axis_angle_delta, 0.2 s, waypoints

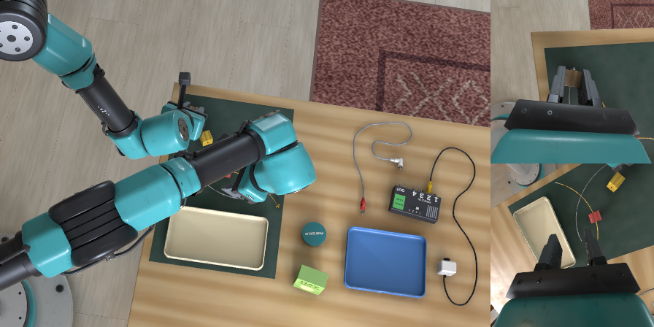R 753 -139 870, -37 37 -85, 70 72 0, 41. L 742 90 760, 47 48 -74, 72 -70 1, 24. Camera 515 -551 2142, 20 32 -93, 92 -39 6

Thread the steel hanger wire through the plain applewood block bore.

right position: 0.0 0.0 0.0; rotation: 0.64 0.76 0.10 0.1
left position: 0.0 0.0 0.0; gripper: 0.0
